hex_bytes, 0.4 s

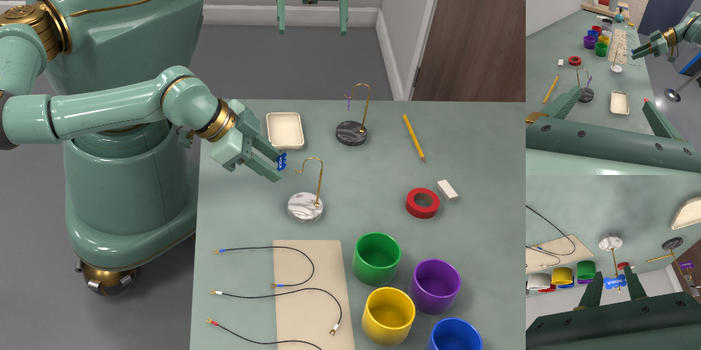R 49 804 780, 73 68 -3, 4 0 100, 37. L 125 738 1094, 1 46 -89, -100 0 -1, 110. Camera 919, 3 73 68, 100 -4 0

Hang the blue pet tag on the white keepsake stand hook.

80B7FD8577E97E7819AAF8007FF800800800800000
